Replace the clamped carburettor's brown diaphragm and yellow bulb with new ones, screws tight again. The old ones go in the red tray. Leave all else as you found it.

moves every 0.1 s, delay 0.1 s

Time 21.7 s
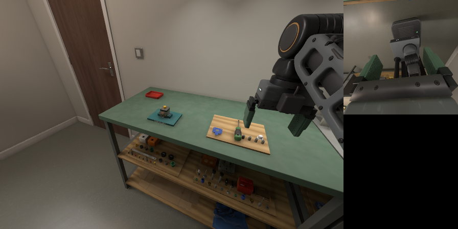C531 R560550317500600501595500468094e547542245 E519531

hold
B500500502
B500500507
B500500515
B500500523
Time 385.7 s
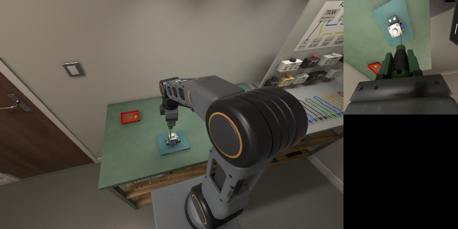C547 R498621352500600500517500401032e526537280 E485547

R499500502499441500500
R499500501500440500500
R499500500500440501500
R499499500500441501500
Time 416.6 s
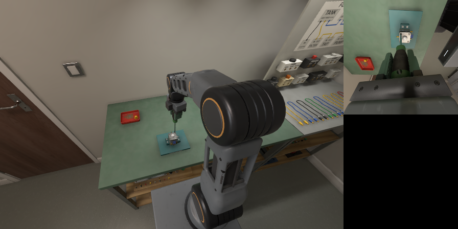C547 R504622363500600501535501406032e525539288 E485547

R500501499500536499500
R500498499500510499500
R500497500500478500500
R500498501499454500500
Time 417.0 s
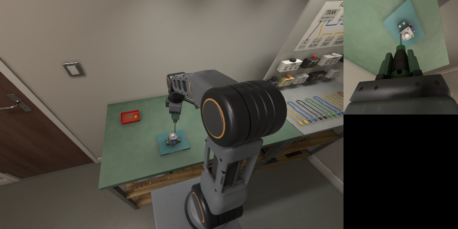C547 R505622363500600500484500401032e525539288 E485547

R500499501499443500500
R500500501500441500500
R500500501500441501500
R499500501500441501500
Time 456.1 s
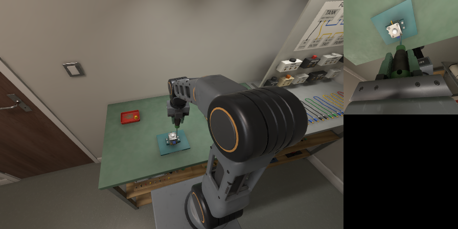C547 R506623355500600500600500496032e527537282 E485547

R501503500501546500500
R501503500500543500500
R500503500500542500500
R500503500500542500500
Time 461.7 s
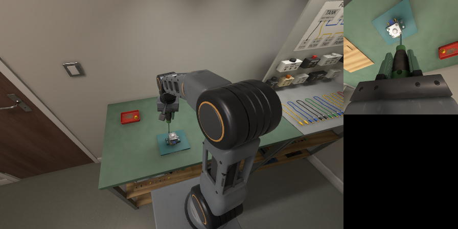C547 R495621360500600501400500496032e523539287 E485547

R500505500500498500500
R500506500
R500504500
hold
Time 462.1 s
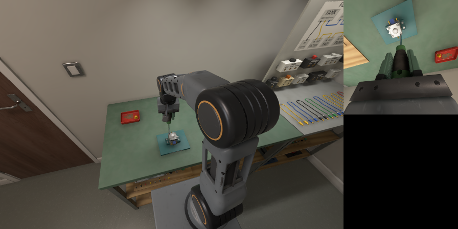C547 R495622360500600501400500491032e523539288 E485547

hold
R499504500500524500500
R499504500500549500500
R499504501500558500500
R499503501500559500500
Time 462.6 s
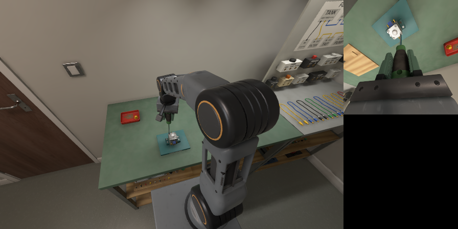C547 R495623360500600501403500526032e523539288 E485547

R499503501500559500500
R499503501500559500500
R499503501500559501500
R500503501500559501500
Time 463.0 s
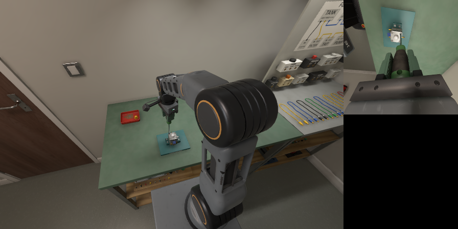C547 R495623361501600500457500590032e523539289 E485547

R500503501500559501500
R500503502500559500500
R500503502500559500500
R500503501500560500500
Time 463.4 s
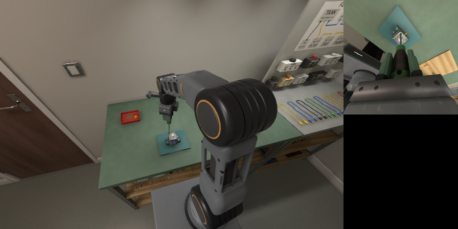C547 R495623361500600500542500591032e523539289 E485547

R501503501501560501500
R501503501501559501500
R501503501501559500500
R500503501500558500500
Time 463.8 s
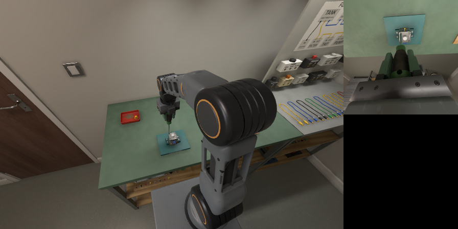C547 R495623361500600500597500526032e523539289 E485547

R501503500501552500500
R501503500501545500500
R501503500501542500500
R501503501500542500500
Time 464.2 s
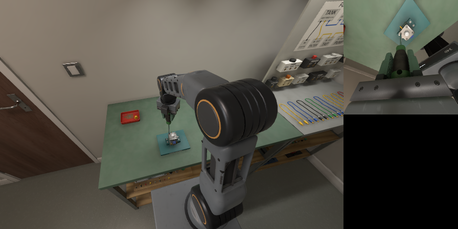C547 R496623361500600500588500452032e523539289 E485547

R501503500500542500500
R500503500501542500500
R500503499501542500500
R500503500500542500500
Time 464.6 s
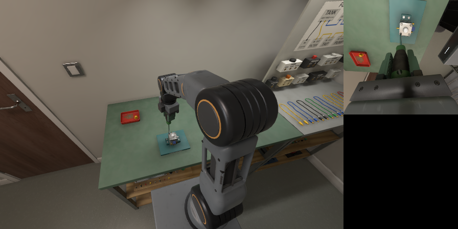C547 R496623361500600500544500410032e523539289 E485547

R500503500500542500500
R500503500500539500500
R500503500501524500500
R500503500500509500500
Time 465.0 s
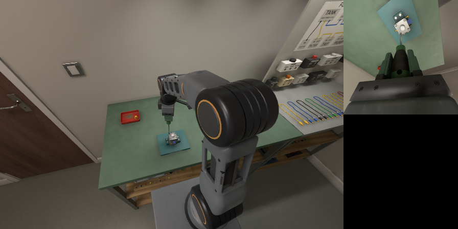C547 R496623361500600500485500401032e523539289 E485547

hold
hold
R500503500500514500500
R500503500500528500500
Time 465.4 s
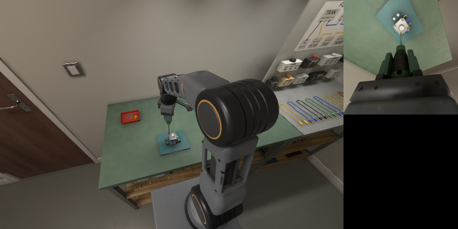C547 R496623361500600500478500403032e523539289 E485547

R500503499500533500500
R500503499500533500500
R500503499500533500500
R499503500500531500500
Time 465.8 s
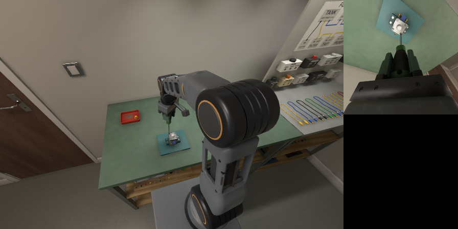C547 R496623361500600500438500421032e523539288 E485547

R499503500500520500500
R500503500500508500500
hold
hold
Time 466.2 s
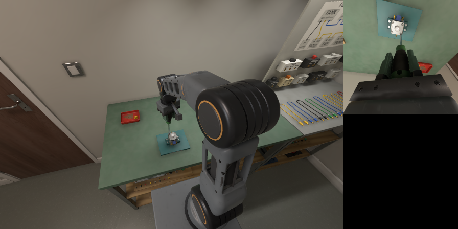C547 R496623360500600501418500442032e523539288 E485547

R500503500500493500500
R500502500500487500500
R500500501500489500500
R500498501499492500500
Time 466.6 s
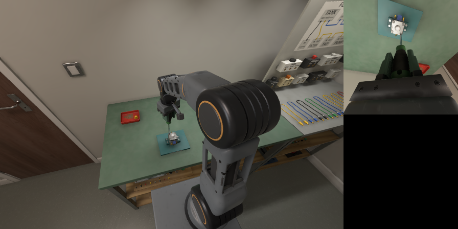C547 R496623360500600501424500435032e523539288 E485547

R500497501500475500500
R500498500500454500500
R501499500500444500500
R501500502500443500500
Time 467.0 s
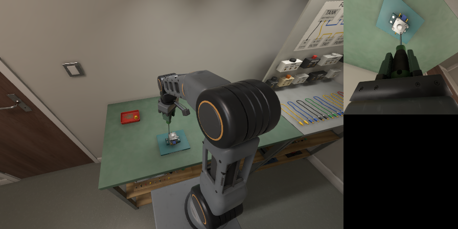C547 R496622361500600500455500411032e523539288 E485547

R500500502500443500500
R500500501500443500500
R500500501500442500500
R500500501500442500500
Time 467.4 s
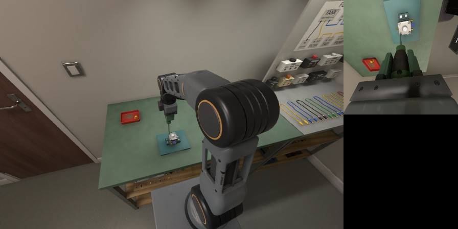C547 R496622361500600500537500407032e523539288 E485547

R499500501500442500500
R499500500500442500500
R499500500500442500500
R499499500500442500500
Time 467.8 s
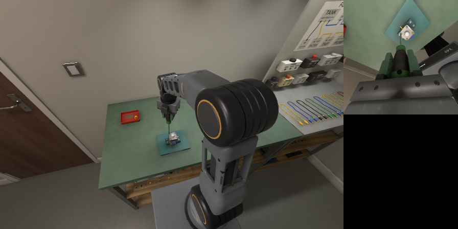C547 R496622361500600500595500469032e523539289 E485547

R499499500500443500500
R499500500500443500500
R499500500500442500500
R499500499500442500500
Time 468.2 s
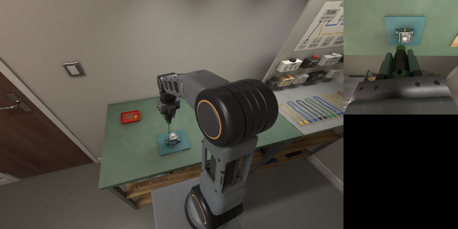C547 R495622361500600501586500551032e523539289 E485547

R499500499500442500500
R499500499500442500500
R500500499500442500500
R500500499500442500500
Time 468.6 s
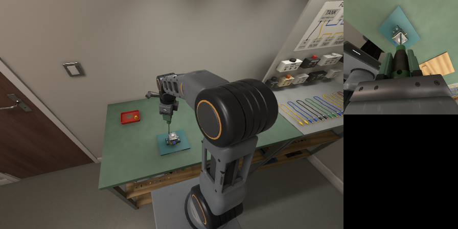C547 R495622361500600501516500599032e523539289 E485547

R500499499500443500500
R500499499500443500500
R501500499500442500500
R502500499500442500500
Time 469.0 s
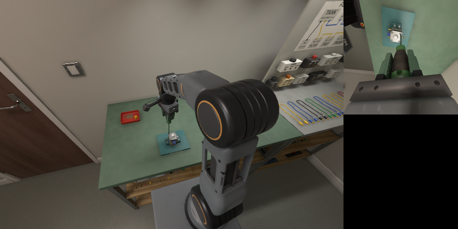C547 R495622361500600501436500577032e523539288 E485547

R502500499500442500500
R501500500500446500500
R500502500500466500500
R500504500
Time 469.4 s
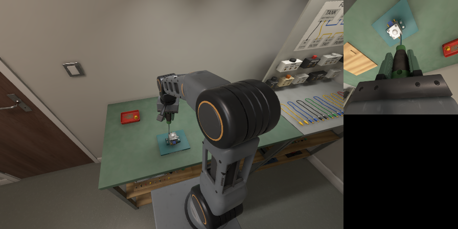C547 R495622360500600501400500503032e523539288 E485547

R500504500500498500500
hold
hold
R500504500500517500500
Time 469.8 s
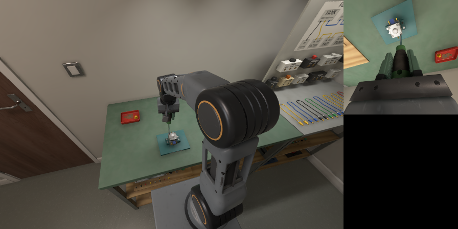C547 R495623360500600501400500491032e523539288 E485547

R499505500500534500500
R499505500500541500500
R499505501500542500500
R499505501500542501500
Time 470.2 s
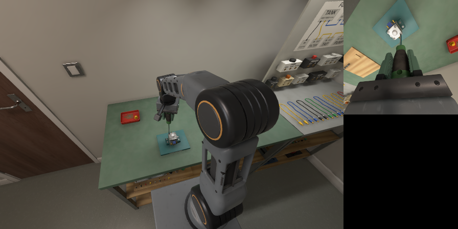C547 R495623360500600501405500530032e523539288 E485547

R499505501500541501500
R499505501500541501500
R499504501500542501500
R499504501500542500500
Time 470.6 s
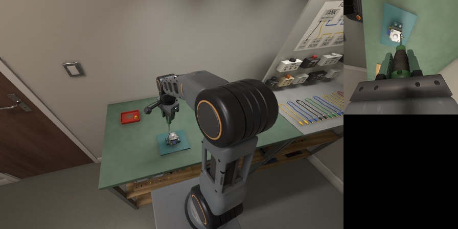C547 R495623361500600501438500579032e523539289 E485547

R499504501500542501500
R499504501500542501500
R500504501500541501500
R499504501500531501500
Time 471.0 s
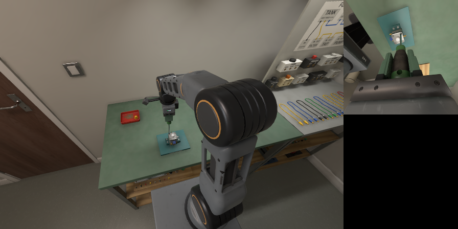C547 R495623361500600500493500600032e523539289 E485547

R499504501500521501500
R499504501500517501500
R500504501500516501500
R500504500500516501500
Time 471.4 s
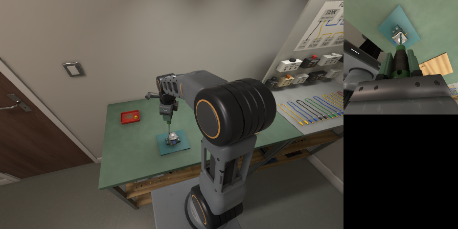C547 R495623361501600500527500596032e522539289 E485547

R499504500500516501500
R499504500500516501500
R499504501500516501500
R500500500500496500500
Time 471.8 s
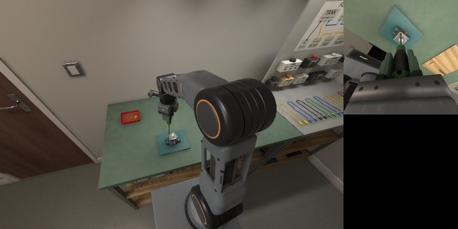C547 R495623361500600500546500589032e523539289 E485547

hold
R500500500
R500500500500501500500
hold
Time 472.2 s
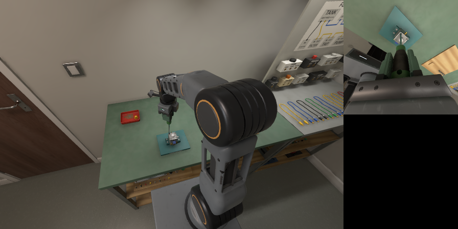C547 R495623361500600500542500591032e523539289 E485547

R500496500
R500487500
R506480503501501501500
R522482509504505501500
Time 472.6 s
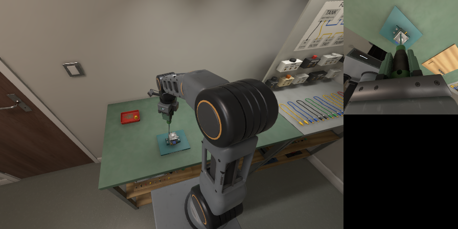C547 R495620361500600500543500590032e523539288 E485547

R538490515506510502500
R550501519508513503500
R556507522509515503500
R559510522510516504500
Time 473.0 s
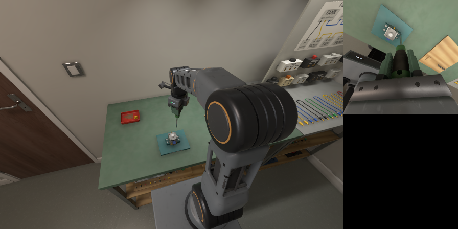C547 R509616367498600508554494584032e527538285 E485547

R559510522510515505500
R559510522510515505500
R559511523509515505500
R558510523509515506500
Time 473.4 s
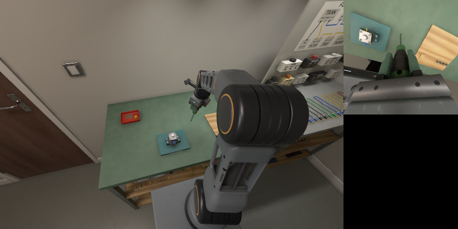C547 R535620376494597523572488568032e531538287 E485547

R559510523509515507500
R559510522509515507500
R559510522509515508500
R559510523509515509500
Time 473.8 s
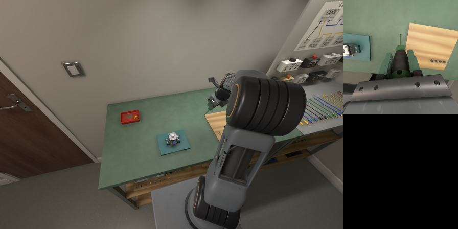C547 R560624385491592537586489549032e539541295 E485547

R559510523509514509500
R557511522509513509500
R549516518507511508500
R532526512505508505500
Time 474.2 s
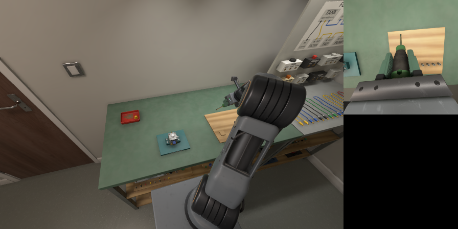C547 R585629394488585551595496530032e551548305 E485547

R516532507503504503500
R505529503
R501522500
R500515499
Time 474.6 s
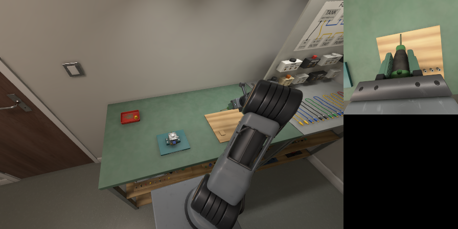C548 R594640397487582556597500522032e559555311 E485547

R500511498499500499500
R502510492496500499500
R503513486492501498500
R504518482488501497500
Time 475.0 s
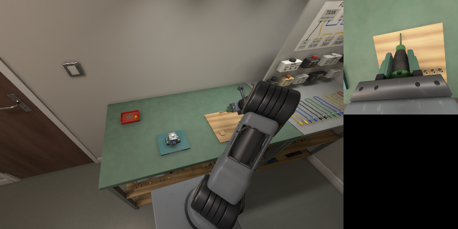C547 R595645396487582555597500523032e561556312 E485547

R504520481486500496500
R504523480485500496500
R505525480484500497500
R504527482484500496500
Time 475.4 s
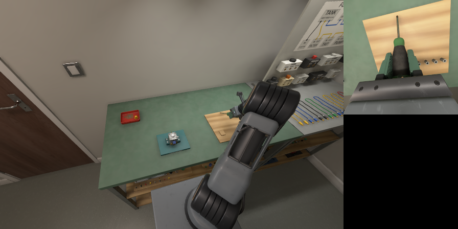C547 R596653388491591541598500522031e561557313 E485547

R503528483484500496500
R503528486484500496492
R502527488485500497500
R501526491486500497500
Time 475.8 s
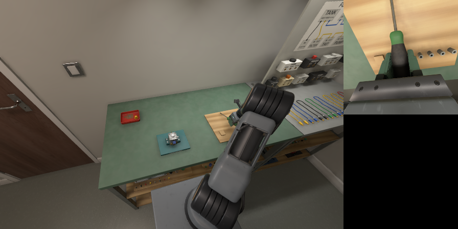C547 R598663381495598522598500522031e563561317 E485547

R501521494488500497500
R501515495491500497500
R501511496493500498500
R500508498494500499500
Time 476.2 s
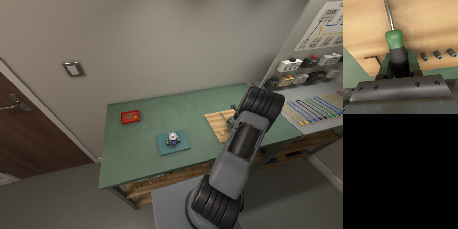C547 R599672378499600505598500522032e564567322 E485547

R500505499
hold
hold
hold
